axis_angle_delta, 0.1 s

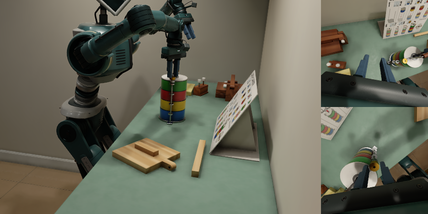R 364 -50 233, 0 1 -100, -55 -84 0, 30. L 395 270 359, 50 -27 -82, -46 -89 1, 30. Base. Camera 602 -1523 590, -18 93 -32, 98 20 4

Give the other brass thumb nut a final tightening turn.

right position: 0.1 -0.6 2.2; rotation: -0.06 -0.57 0.82 1.2
left position: -0.6 -2.6 -0.7; rotation: 0.07 0.63 0.77 7.8
base: 0.0 0.0 0.0
